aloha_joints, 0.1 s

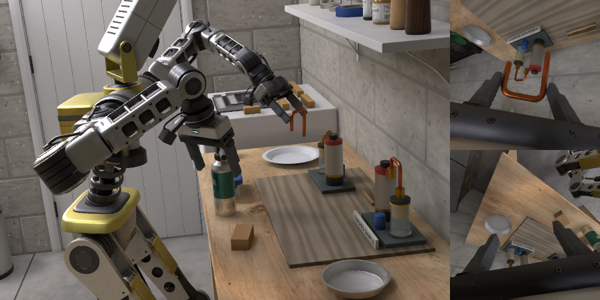R joints 97 90 -67 115 -67 100 -28, 338 -355 345, 17 28 -94, -86 50 0, 88. L joints -40 123 43 124 82 -33 -141, 481 166 316, 62 -40 -68, 54 84 0, 73. Torso joints 385. Base. Camera 559 -1604 772, -15 94 -29, 99 14 -8
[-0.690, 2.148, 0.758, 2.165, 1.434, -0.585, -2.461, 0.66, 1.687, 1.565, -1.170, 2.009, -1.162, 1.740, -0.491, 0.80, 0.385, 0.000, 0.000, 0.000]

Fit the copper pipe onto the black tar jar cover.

[-0.660, 2.069, 0.694, 2.147, 1.343, -0.622, -2.397, 0.59, 1.689, 1.563, -1.169, 2.008, -1.162, 1.742, -0.489, 0.80, 0.385, 0.000, 0.000, 0.000]
